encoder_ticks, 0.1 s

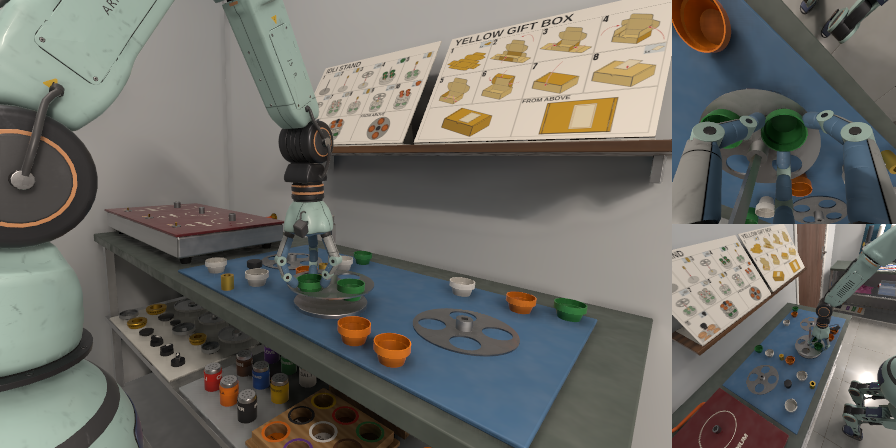R joints -6 15 123 -3 29 -92, 382 38 76, 5 0 -100, -17 98 -1, 48, tips 0 -32 146, 28 16 146, -28 16 147. Torso joints 230. Base. Camera -63 -448 291, 72 68 -17, 69 -72 2
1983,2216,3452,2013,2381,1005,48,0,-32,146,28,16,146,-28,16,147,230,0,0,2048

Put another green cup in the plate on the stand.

1982,2221,3455,2012,2372,1006,34,0,-25,144,17,10,143,-18,9,143,230,0,0,2048
